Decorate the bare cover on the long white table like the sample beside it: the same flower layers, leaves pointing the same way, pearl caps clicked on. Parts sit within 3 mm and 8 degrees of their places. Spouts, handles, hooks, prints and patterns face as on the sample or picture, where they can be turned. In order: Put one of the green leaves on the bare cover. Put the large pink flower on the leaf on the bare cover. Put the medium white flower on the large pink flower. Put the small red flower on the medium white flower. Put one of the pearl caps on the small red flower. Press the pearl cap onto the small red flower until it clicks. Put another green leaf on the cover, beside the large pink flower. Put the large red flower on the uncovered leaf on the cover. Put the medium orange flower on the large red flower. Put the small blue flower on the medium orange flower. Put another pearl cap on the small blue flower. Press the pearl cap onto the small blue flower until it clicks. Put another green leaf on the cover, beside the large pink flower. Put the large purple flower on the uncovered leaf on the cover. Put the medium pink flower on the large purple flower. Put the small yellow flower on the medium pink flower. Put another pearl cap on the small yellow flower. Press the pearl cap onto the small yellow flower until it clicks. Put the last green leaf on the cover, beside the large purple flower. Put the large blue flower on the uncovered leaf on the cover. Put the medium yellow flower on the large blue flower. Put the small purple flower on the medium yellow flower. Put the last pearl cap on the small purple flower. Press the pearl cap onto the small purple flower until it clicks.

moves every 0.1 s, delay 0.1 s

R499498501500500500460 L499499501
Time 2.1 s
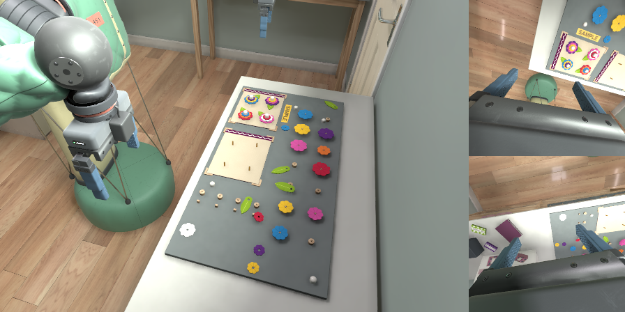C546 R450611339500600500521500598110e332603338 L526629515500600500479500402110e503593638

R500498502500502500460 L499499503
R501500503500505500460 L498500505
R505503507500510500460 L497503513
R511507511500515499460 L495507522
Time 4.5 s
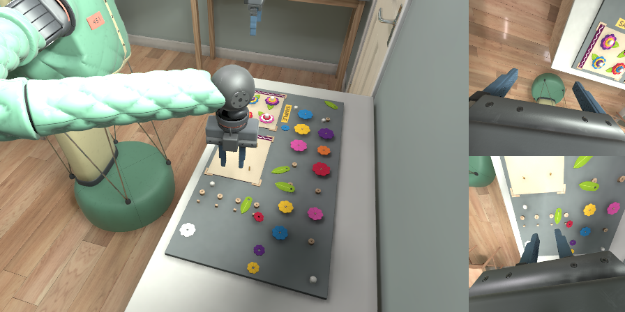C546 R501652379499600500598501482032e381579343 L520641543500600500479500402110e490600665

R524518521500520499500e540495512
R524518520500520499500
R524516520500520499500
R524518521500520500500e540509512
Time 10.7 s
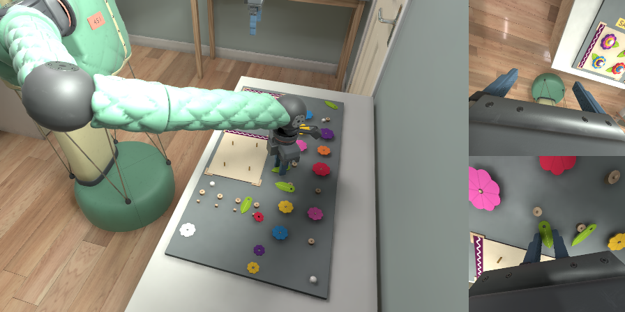C546 R534686405500600500531500405023e424586359 L520641544500600500479500402110e490599666

R499485501
R498484501500504500500
R496484502500509500500
R493487503500513500500
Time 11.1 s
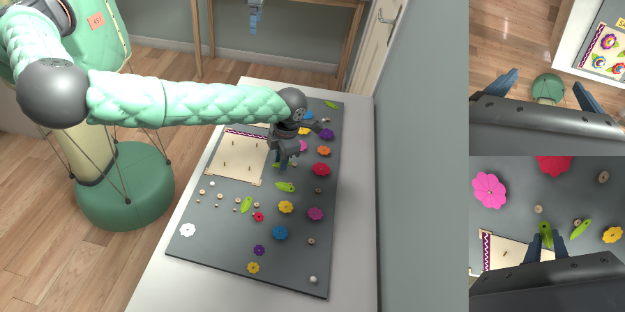C546 R533680405500600500525500403023e422583359 L520641544500600500479500402110e490599666

R490490504500517500500
R487494504500519500500
R486497504500519500500e501498501
R486499505500518500500e501498501
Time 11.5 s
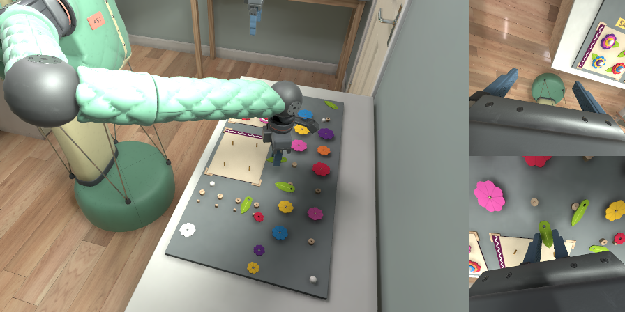C546 R530678406500600500503500400023e419582358 L520641544500600500479500402110e490600666

R486498505500518500500e501498501
R485498505500518500500
R485498505500519500500
R485499505500519500500
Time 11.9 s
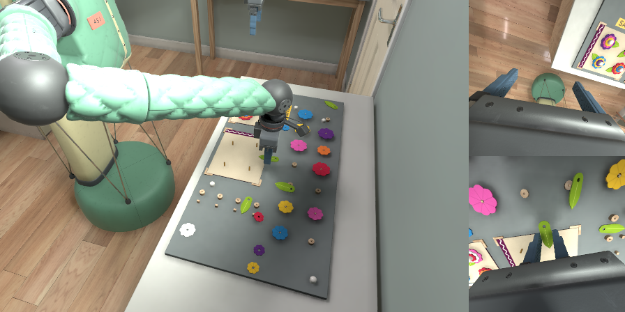C546 R523678409500600500473500404023e415580356 L520641544500600500479500402110e490600665

R485498505500518500500
R485498506500518501500e498508497
R486498506500518500500e498514496
R485500505500519500500e497512496
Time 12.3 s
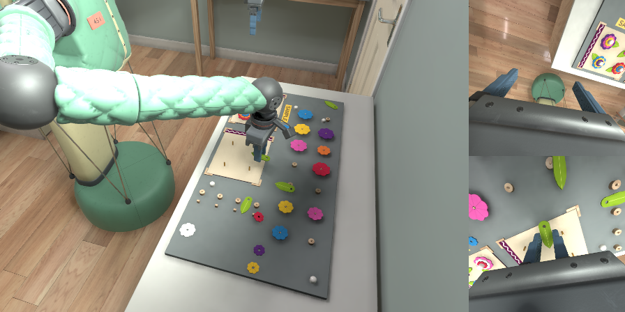C546 R517678411500600500448500415023e411582353 L520641544500600500479500402110e490600665

R485499504500519500500
R485499505500519500500
R488499505500518500500
R490500504501518500500
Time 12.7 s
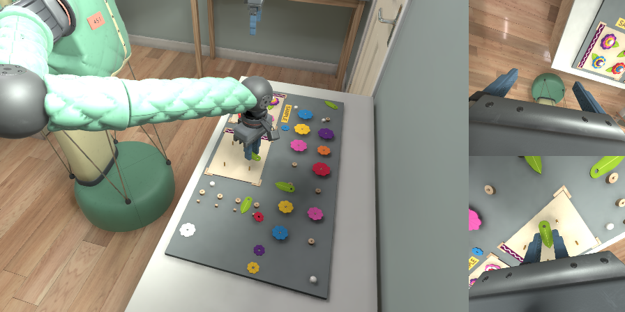C546 R512678412500600500427500432023e407583351 L520641544500600500479500402110e490600665

R493501503500517501500
R496501502500513501500
R498500502500508500500
R499499501e508499504
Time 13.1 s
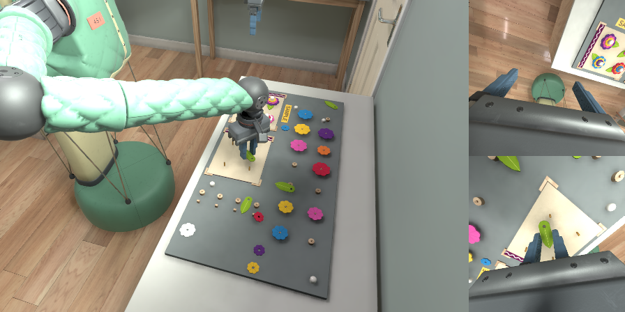C546 R510679413499600500415500448023e407583351 L520641544500600500479500402110e490600665

R499498501500501500500
hold
hold
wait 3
R498500497
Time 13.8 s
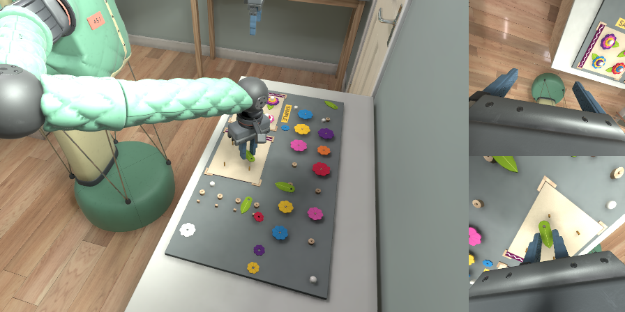C546 R510679413499600500414500448023e407582351 L520641544500600500479500402110e490600665

R496502493
R495504491500499499500
R496505493
R497505496
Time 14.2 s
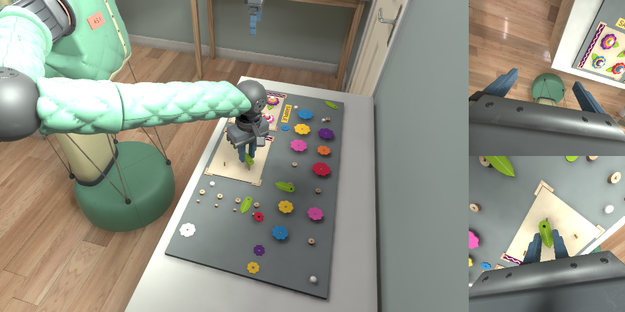C546 R509680410500600500415500448023e404584349 L520641544500600500479500402110e490600665

R498505499
R499503501
R499502501
R499501501
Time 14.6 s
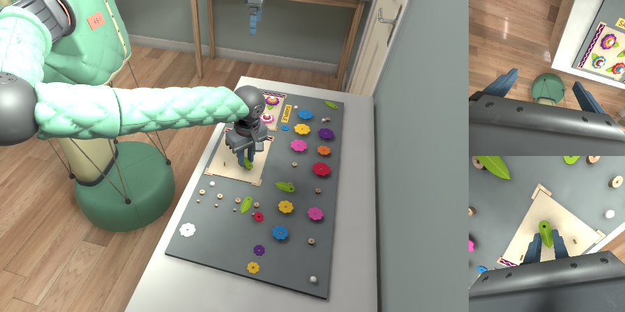C546 R509683409500600501415500448023e404585349 L520641544500600500479500402110e490600665

R499501501
R499502501
R499503501
R499503501
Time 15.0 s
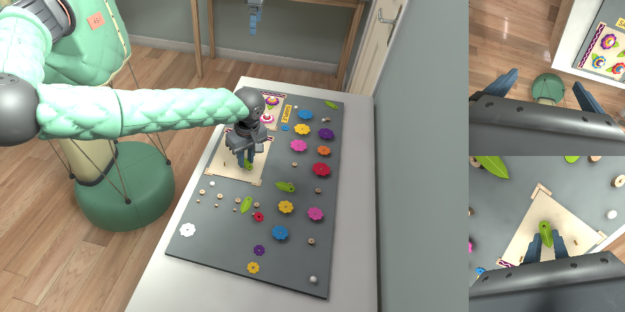C546 R508684409500600500415500448023e405586349 L520641544500600500479500402110e490600665

R500503501499500500508
hold
R499500501500500500500
hold
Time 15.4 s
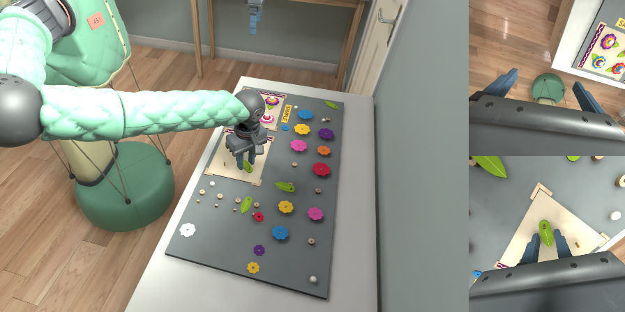C546 R509686409500600500415500448031e406586350 L520641544500600500479500402110e490600665

hold
hold
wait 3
R499495501
R499492501
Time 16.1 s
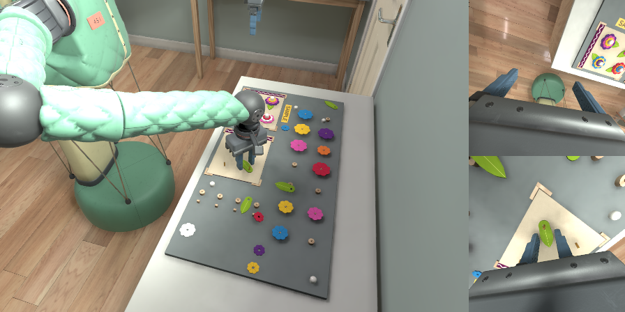C546 R509686409500600500415500448031e405586350 L520641544500600500479500402110e490600665

R499489501
R500486501
R504484503e509494505
R509485505500499500527e515493508
